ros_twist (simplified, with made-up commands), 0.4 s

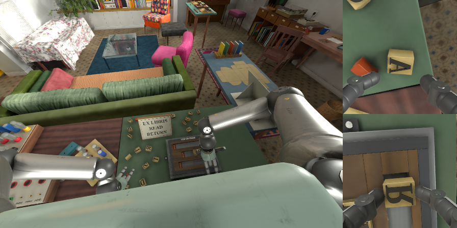R 274 -258 74, -14 -21 -97, -99 1 14, 33, tips 0 -27 145, 23 91 138, 0 24 147, -23 91 138. L 200 251 61, 7 12 -99, -93 37 -2, 47, tips 0 33 145, 23 -100 132, 0 -31 146, -23 -100 132. Base. Head -9 54. Camera 126 -11 810, 57 -9 -81, -15 -99 0

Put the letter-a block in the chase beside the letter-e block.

right_twist: {linear: {x: 0.005, y: 0.000, z: -0.027}, angular: {x: 0.00, y: 0.00, z: 0.00}}
right_gripper: {position: 0.018}
right_thumb: {thumb_x: 0.000, thumb_y: 0.000, thumb_z: 0.000}
right_index: {index_x: 0.000, index_y: 0.000, index_z: 0.000}
right_middle: {middle_x: 0.000, middle_y: 0.000, middle_z: 0.000}
right_ring: {ring_x: 0.000, ring_y: 0.000, ring_z: 0.000}
left_twist: {linear: {x: 0.003, y: 0.003, z: -0.078}, angular: {x: -0.02, y: -0.01, z: 0.00}}
left_gripper: {position: 0.033}
left_thumb: {thumb_x: 0.000, thumb_y: -0.018, thumb_z: 0.000}
left_index: {index_x: 0.000, index_y: 0.002, index_z: 0.002}
left_middle: {middle_x: 0.000, middle_y: 0.016, middle_z: 0.000}
left_ring: {ring_x: 0.000, ring_y: 0.002, ring_z: 0.002}
cmd_vel: {linear: {x: 0.000, y: 0.000}, angular: {z: 0.000}}
head: {pan: 0.00, tilt: 0.00}
